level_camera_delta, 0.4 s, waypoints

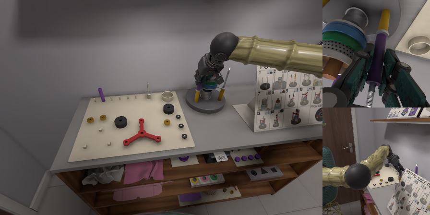R 185 355 611, -7 82 56, -99 0 -12, 18. Base. Head -3 41. Camera 526, 0 66 75, 100 0 0

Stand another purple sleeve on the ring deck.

R500500501500500500518 B500500500
